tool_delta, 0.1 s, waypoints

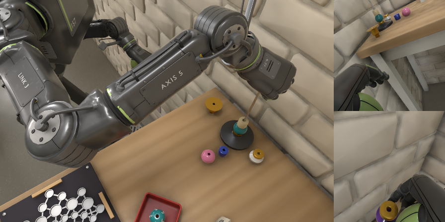R 226 390 352, 22 87 43, 88 1 -47, 21, tips 15 22 125, 15 72 125, 7 44 65, -10 42 57, -22 41 52. L -79 690 617, 13 95 -30, -82 27 50, 96, tips 15 12 123, 21 -106 124, 4 -106 125, -13 -107 122, -28 -104 102. Base. Camera 1553, 1 83 56, 100 -1 0

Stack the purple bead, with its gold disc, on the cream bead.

R498500505499500500486t500507499i501494499m500500500r500499501l500500500 L500500500499500500500 B500500500
